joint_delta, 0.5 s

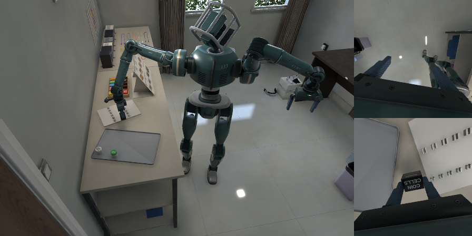R joints 35 109 -88 96 -72 40 40, 175 -616 909, -1 1 -100, -88 -48 1, 50. L joints 140 -10 110 108 44 71 99, 314 475 1216, 0 0 -100, 0 -100 0, 110. Torso joints 502. Base. Camera 1305 -37 1984, -72 -11 -68, -15 99 0

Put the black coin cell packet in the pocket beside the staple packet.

R500501498501501498498490 L501499499502500500499500 B439473478
